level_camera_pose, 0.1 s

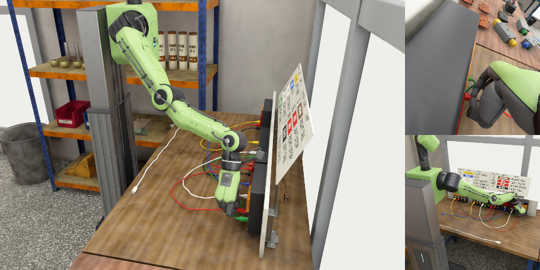R 99 662 813, 18 97 13, -43 20 -88, 0, tips 16 38 107, 19 53 108, 7 45 63, -10 43 55. Base. Camera 697, 0 44 90, 100 0 0
R525665453518597513457520412000t500500500i500500500m500500500r500500500 B500500500

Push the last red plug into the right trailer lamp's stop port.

R526665453518597514457521412000t502508496i501494497r499499500
